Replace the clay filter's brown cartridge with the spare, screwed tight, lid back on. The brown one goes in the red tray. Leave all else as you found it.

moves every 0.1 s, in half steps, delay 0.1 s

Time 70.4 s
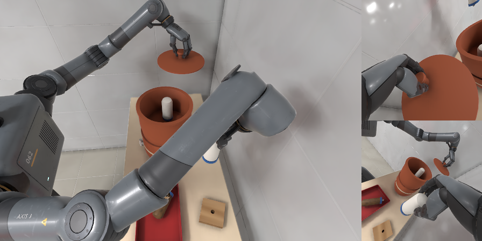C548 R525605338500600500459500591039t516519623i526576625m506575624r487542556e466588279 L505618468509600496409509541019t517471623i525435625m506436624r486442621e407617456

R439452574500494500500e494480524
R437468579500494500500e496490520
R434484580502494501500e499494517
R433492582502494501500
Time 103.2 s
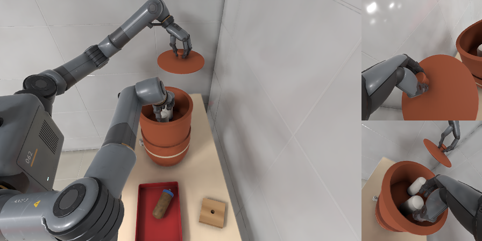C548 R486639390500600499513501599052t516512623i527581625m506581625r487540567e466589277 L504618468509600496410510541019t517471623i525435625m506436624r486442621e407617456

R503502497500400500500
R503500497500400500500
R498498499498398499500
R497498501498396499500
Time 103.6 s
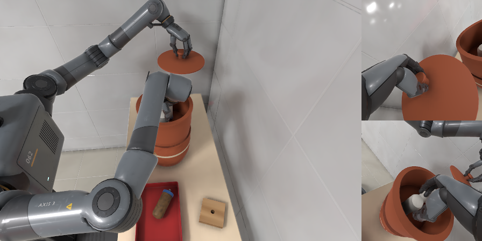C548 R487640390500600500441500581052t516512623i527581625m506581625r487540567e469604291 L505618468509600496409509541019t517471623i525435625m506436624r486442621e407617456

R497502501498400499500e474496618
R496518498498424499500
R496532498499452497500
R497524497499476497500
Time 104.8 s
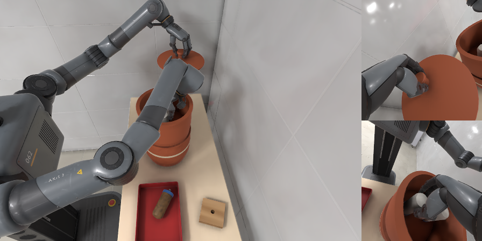C548 R486645390500600500405500532042t516518624i526577625m506575626r487540567e465605311 L504618468509600496409510541019t517471623i525435625m506436624r486442621e407617456

Rt503524494i499489498m500491496r500500497
Rt504538487i498480495m500482493
Rt504537487i498479495m500481493r500500497
R499498497500504500500t504539485i498475494m500477492r500500497
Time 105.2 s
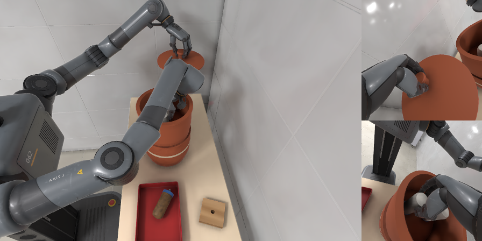C548 R486645390500600500405500533039t516521623i526578624m506576624r487540564e465605311 L504618468509600496409510541019t517471623i525435625m506436624r486442621e407617456

R499498497500524500500r500500497e510496467
R499498497500548500500r500500497
R500498496500576500500r500500497
R500498496502598501500
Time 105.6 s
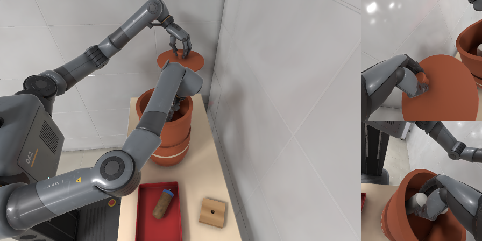C548 R486645390500600499422501563039t516521623i526577624m506576624r487540560e468605299 L504618468509600496409510541019t517471623i525435625m506436624r486442621e408617456

R497498497503606499500t506539485r500501497e510472388
R496498498503606499500
R496498498504598502500e487432431
R496498500504590502500
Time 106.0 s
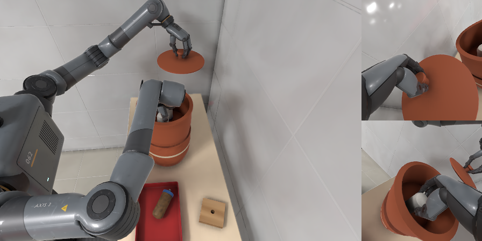C548 R486645389500600499488501599039t516521623i526577625m506575624r487541557e468596279 L504618468509600496409509541019t517471623i525435625m506436624r486442621e407617456

R496498500502586501500m500479493r500501499
R496498500502584501500
R496498500502584501500e495486507
R495498502502590501500e503506523
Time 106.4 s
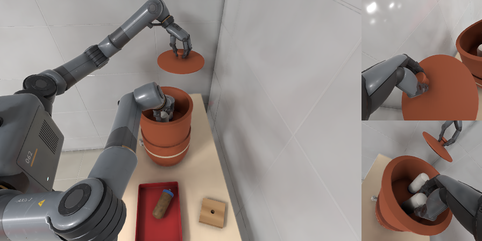C548 R486645389500600499550501587039t516521623i526577625m506575624r486542556e465586278 L504618468509600496410510541019t517471623i525435625m506436624r486442621e407617456

R495498502502600501500
R494498504503608499500
R496498505501610498500e487478588
R496498505500598500500
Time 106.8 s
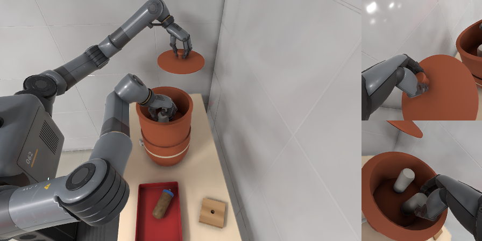C548 R485645390500600500599500517039t514521623i526576625m506575625r486542556e464584291 L504618468509600496409509541019t517471623i525435625m506436624r486442621e408617456

R498498504500578500500
R497498501500550500500
Rt511539485i498479495r500501500
hold
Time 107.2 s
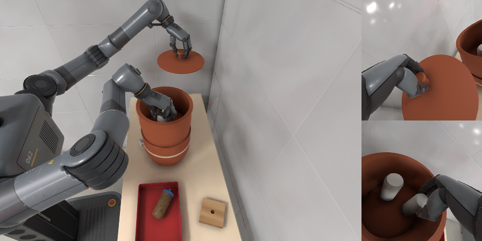C548 R485645390500600500599500488038t511521623i526576625m506576625r486542556e462583301 L504618468509600496409509541019t517471623i525435625m506436624r486442621e407617456

Rt513538487m500479493
hold
R497498501500506500500
R497498501500512500500
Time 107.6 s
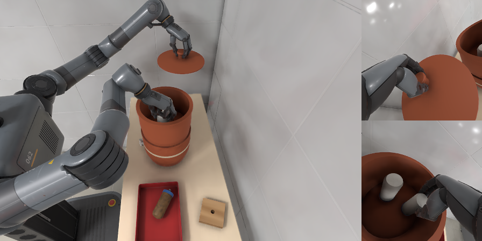C548 R485645390500600500599500487039t513520623i526576625m506575625r486543556e462583302 L505618468509600496409509541019t517471623i525435625m506436624r486442621e407617456

R497498501500514500500t511537487i498480495m500481493
R497498501500516500500t512537487
R497498501500514500500
Rt515537487m500480493
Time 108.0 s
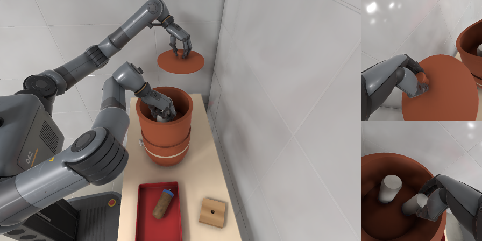C548 R485645390500600500598500479039t511520623i526576625m506576625r486543556e462584304 L505618468509600496409509541019t517471623i525435625m506436624r486442621e407617456

hold
hold
R496498498500510500500
R496498498500514500500t517537487
R497498501500516500500
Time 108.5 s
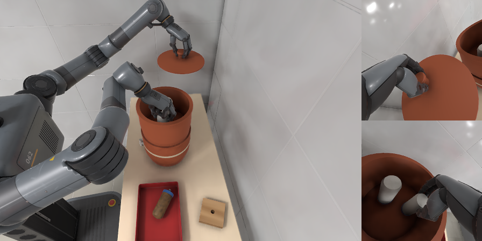C548 R485645390500600500597500476039t510521623i526575625m506576625r486543556e462584305 L505618468509600496409509541019t517471623i525435625m506436624r486442621e407617456

R498498499500516500500
R496498498500514500500t520537487
Re493492510
hold
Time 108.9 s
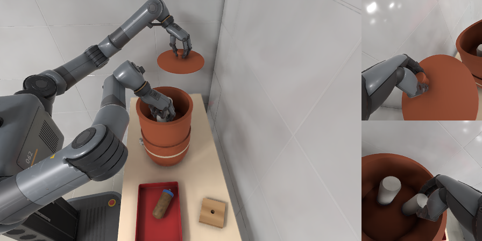C548 R485645391500600500596500471039t510520623i526575624m506576625r486543556e461583306 L504618468509600496409510541019t517471623i525435625m506436624r486442621e407617456

R501498498
Rt520538486
hold
hold
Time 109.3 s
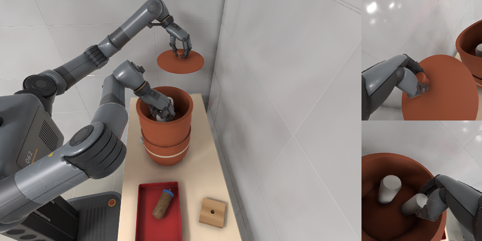C548 R484645391500600500596500471039t513520623i526575624m506575624r486543556e461583306 L504618468509600496409510541019t517471623i525435625m506436624r486442621e407617456

hold
hold
R503496497t513528492i498486497m499487496
R503494497t504508499i499496499m500496499
R503490497t500499500i500501500m500501500
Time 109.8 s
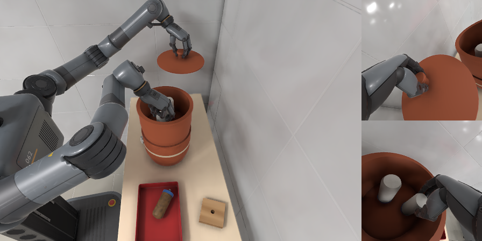C548 R484645391500600500596501471039t514519623i526575625m506574624r486543556e461583306 L504618468509600496409510541019t517471623i525435625m506436624r486442621e407617456

R503486499t500499500i500502500m500502500
R501480498t501500500i500503500m500503500
R499470497t501500499i500503500m500503500
R499450497t501495499i501506500m500506500r500499502 Lt504464484m499515494
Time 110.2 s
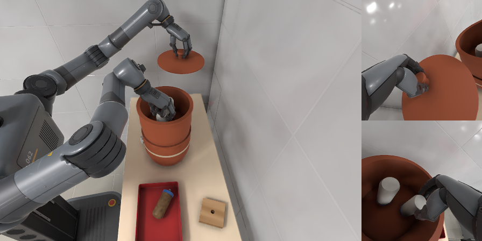C548 R485641390500600500595500468044t514516623i526578624m506577624r486543556e460581306 L505618468509600496409510541019t517471623i525435625m506436624r486442621e407617456

R497428497t502494500m500506500r500498506 L498494495
R500416491t502496500i500503500m500503500r500497506 L493492482500498500500
R504420480t502499501i500499500r500498507 L488492467500492500500
R515440450r500499505e498472455 L483490444501488498500e462512516
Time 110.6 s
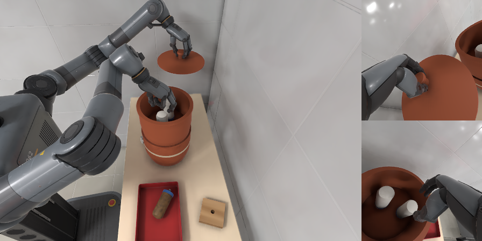C548 R486627390500600500595500468054t516511623i527582624m506582624r487541562e458576304 L504618466509600496409509540019t515471623i525435625m506435625r486442621e405618457

R528466421i500499500 L479490423500484500500e458510516
R536488404t501501500r500500502 L474490405500480500500
R539500397 L473490397500478500500t507464484
R537506401 L472492394500478500500
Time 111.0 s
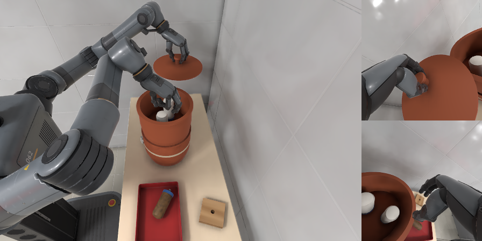C548 R494621370500600501595500468052t517512623i527581624m506581624r487540566e460574285 L499617446509600498404509525019t515471623i525435625m506435625r486442621e396621460

R532506412e498504420 L472490396500478500500
R526504431 L472492396500478500500
R518502449 L472492396500478500500
R511502470 L472492396500478500500
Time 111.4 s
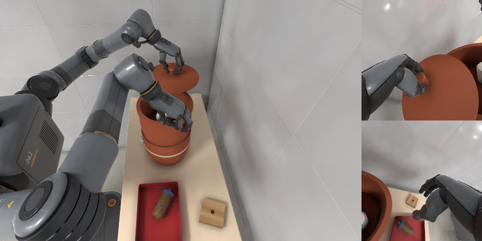C548 R500622354500600501595500468052t517512623i527581624m506581624r487540567e459576271 L493617424510600501401510508019t516471623i525435625m506436625r486442621e395620460

R504500486 L473494398500478500500
L473500407500480500500
L476508420500482500500
L485524450500488500500
